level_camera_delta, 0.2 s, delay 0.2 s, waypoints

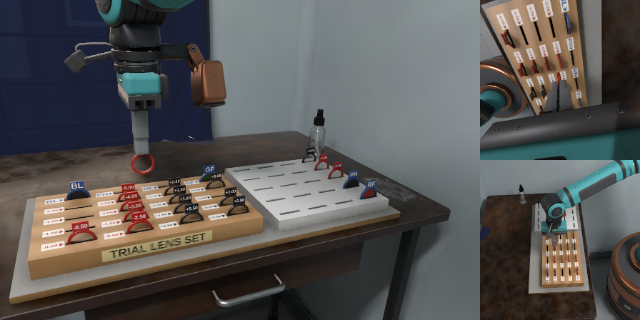R -152 199 576, 1 100 0, -41 0 91, 2. Camera 338, 2 35 94, 100 -4 0

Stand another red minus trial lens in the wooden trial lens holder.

R427504441501499501498
